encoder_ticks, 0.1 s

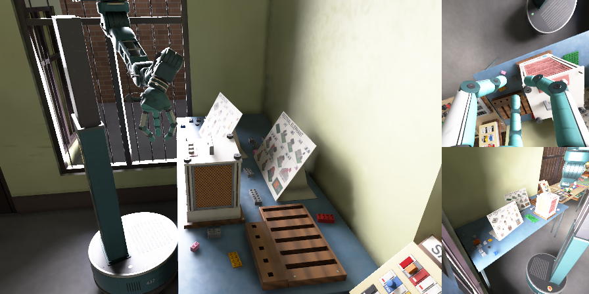R joints 87 56 61 -40 -102 -117, 36 -571 1155, 0 0 -100, 96 28 0, 37, tips 0 -27 152, 23 13 153, -24 14 153. Torso joints 828. Base. Camera -253 -1465 1565, 45 77 -44, 86 -51 -1
3042,2682,2744,1595,884,713,37,0,-27,152,23,13,153,-24,14,153,828,0,0,2048

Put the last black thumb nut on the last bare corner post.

3041,2679,2749,1594,881,712,38,0,-27,152,23,14,153,-23,14,153,828,27,1,2117
